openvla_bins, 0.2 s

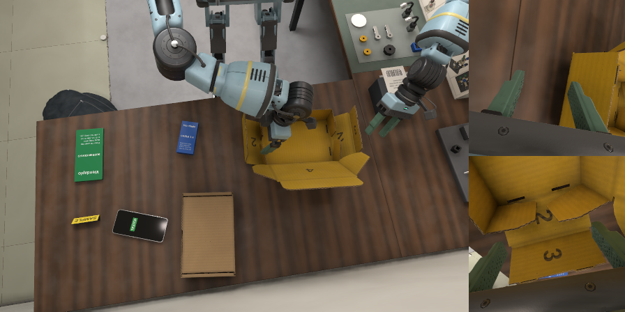R 88 -69 952, -32 31 89, 6 95 -31, 106. L 440 -76 982, -39 71 58, -87 -7 -49, 56. Base. Camera 1008, 1 -26 -96

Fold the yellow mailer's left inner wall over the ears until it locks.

130 131 139 128 129 133 247 118 129 127 128 128 128 129 128 128 128
